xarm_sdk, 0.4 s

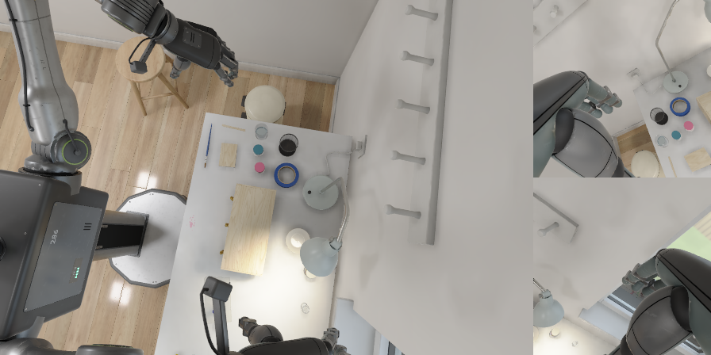R 710 3 913, 0 0 -100, 100 0 0, 114, tips 18 -13 147, 25 124 148, 5 125 149, -15 125 145, -33 123 122. L 435 489 701, -14 1 -99, -98 -13 14, 114, tips 18 13 147, 25 -124 148, 5 -124 149, -15 -125 145, -33 -123 122. Camera 647 145 1422, -2 17 -99, 99 17 1
right.set_servo_cartesian([710.2, 2.6, 913.3, -179.9, 0.1, 90.0])
right.set_gripper_position(850)
right.move_thumb(17.7, -12.6, 147.0)
right.move_index(25.1, 124.1, 148.4)
right.move_middle(4.7, 124.6, 149.1)
right.move_ring(-14.9, 125.1, 144.7)
right.move_little(-33.4, 122.9, 122.4)
left.set_servo_cartesian([435.0, 489.0, 700.5, 172.0, 1.3, -82.9])
left.set_gripper_position(850)
left.move_thumb(17.9, 12.6, 147.0)
left.move_index(25.1, -124.1, 148.4)
left.move_middle(4.8, -124.5, 149.1)
left.move_ring(-14.9, -125.3, 144.6)
left.move_little(-33.4, -123.0, 122.4)

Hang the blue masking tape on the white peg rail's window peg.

right.set_servo_cartesian([710.2, 2.6, 913.0, -180.0, 0.1, 89.9])
left.set_servo_cartesian([452.8, 515.4, 628.8, 171.4, 3.5, -78.1])
